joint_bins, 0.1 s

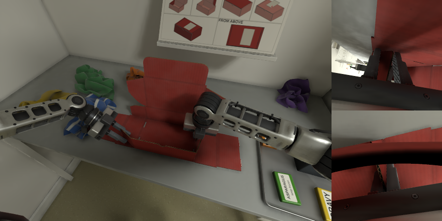R joints 54 23 -77 94 49 -87 73, 438 -63 859, 16 -1 -99, -9 -100 0, 2. L joints 41 58 -69 83 124 -62 84, 391 214 859, -10 -76 -64, 99 -9 -4, 24. Torso joints 487. Base. Head 9 49. Camera 115 12 1358, 65 10 -75, 15 -99 0

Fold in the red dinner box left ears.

128 128 128 128 128 128 128 0 128 127 128 127 128 128 129 55 128 128 128 128 128 128
